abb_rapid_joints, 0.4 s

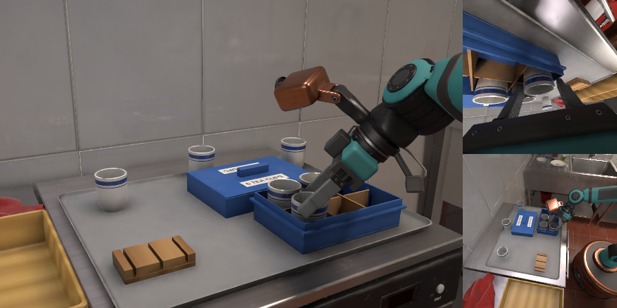R joints -12 -5 115 41 51 -72, 635 240 925, 28 58 -77, -90 44 0, 65. Camera -2 487 1211, 94 -18 -30, -18 -98 2
MoveAbsJ [-12.3,-5.5,114.7,40.5,51.2,-72.3], vmax, fine, tool0;
g_MoveTo 64.8;

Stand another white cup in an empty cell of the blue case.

MoveAbsJ [-10.4,-2.7,108.4,38.4,53.2,-68.5], vmax, fine, tool0;
